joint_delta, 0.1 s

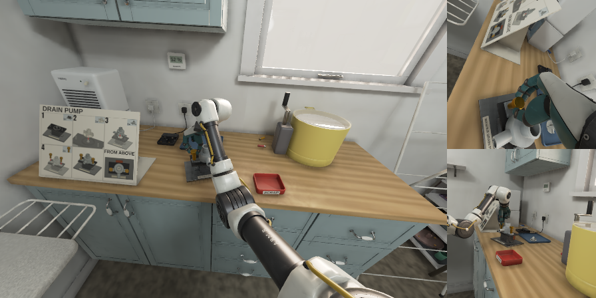R joints 64 11 81 29 -107 -24, 646 -252 125, 0 -1 -100, 84 54 -1, 20, tips 16 29 124, 24 64 125, 6 64 125, -10 40 60, -21 40 54. Torso joints 267. Base. Head -32 28. Camera 122 -52 504, 69 -46 -55, -53 -85 5

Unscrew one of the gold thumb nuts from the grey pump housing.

R549526408621467337486t501502499i499499500m500499499r500500500l500500500 B500500500
